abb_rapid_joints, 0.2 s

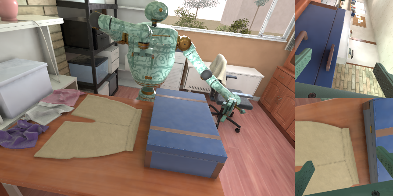R joints 121 21 -98 116 -98 98 -118, 346 -40 354, 0 0 -100, 0 100 0, 110. L joints 10 44 11 56 -62 77 -36, 503 513 174, 84 -54 1, -1 0 100, 110. Torso joints 370. Base. Camera 1313 52 709, -85 -3 -52, -9 99 9
T_ROB_R: MoveAbsJ [120.7,21.1,-97.8,116.4,-97.8,97.6,-117.8], vmax, fine, tool0;
T_ROB_R: g_MoveTo 110.0;
T_ROB_L: MoveAbsJ [10.3,44.4,11.5,56.2,-62.2,76.5,-35.7], vmax, fine, tool0;
T_ROB_L: g_MoveTo 110.0;
Set_torso [370.2];
Set_base [0.0,0.0,0.0];

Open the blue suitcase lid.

T_ROB_R: MoveAbsJ [120.5,21.1,-97.8,116.4,-97.9,97.4,-117.7], vmax, fine, tool0;
T_ROB_L: MoveAbsJ [10.9,43.6,11.7,55.5,-63.8,77.0,-35.5], vmax, fine, tool0;
Set_torso [371.5];
Set_base [0.0,-0.1,0.0];
